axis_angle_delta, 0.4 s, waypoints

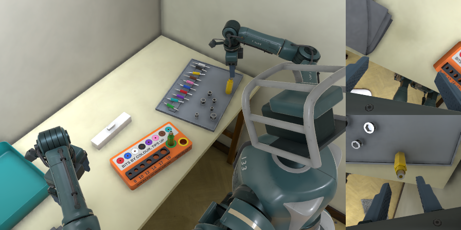R 427 -472 142, -16 -7 -99, 44 -90 0, 42. L 490 351 251, 0 0 -100, 26 -97 0, 110. Base. Camera 7 534 1060, 39 -53 -76, -80 -60 1

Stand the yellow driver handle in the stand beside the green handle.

right position: 0.1 0.4 -6.7; rotation: -0.31 0.32 -0.89 1.1
left position: 0.0 0.0 0.0
base: 0.0 0.0 0.0
